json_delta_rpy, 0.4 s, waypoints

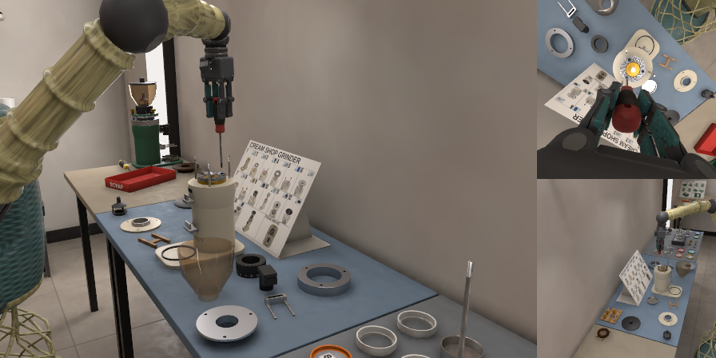R 675 -100 415, 2 2 -100, -42 91 0, 30. Base. Camera 151 -1365 594, 46 85 -27, 88 -48 -1

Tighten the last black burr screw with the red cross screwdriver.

{"arm": {"position": {"x": 0.2, "y": -0.4, "z": 1.7}, "rotation": {"roll": 0.1, "pitch": 0.1, "yaw": 50.2}, "grip": 0.00}}
